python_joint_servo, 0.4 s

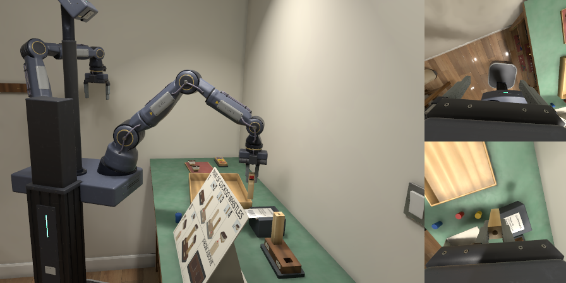R joints 81 27 -7 72 3 61 -95, 95 -721 186, 0 0 -100, 11 -99 0, 23. L joints -21 13 3 85 -19 90 25, 417 156 427, 0 0 -100, 0 -100 0, 110. Torso joints 581. Base. Camera -1246 -850 671, 95 21 -24, 23 -97 4
right.servo_j([1.419, 0.476, -0.130, 1.259, 0.055, 1.060, -1.651])
right.gripper.move(0.023)
left.servo_j([-0.364, 0.227, 0.050, 1.488, -0.330, 1.572, 0.438])
left.gripper.move(0.110)
torso.move(0.581)
base.move(0.000, 0.000, 0.000)

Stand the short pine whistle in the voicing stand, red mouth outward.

right.servo_j([1.412, 0.476, -0.131, 1.258, 0.051, 1.061, -1.644])
right.gripper.move(0.013)
left.servo_j([-0.361, 0.235, 0.048, 1.481, -0.331, 1.571, 0.434])
base.move(-0.093, -0.045, 0.000)
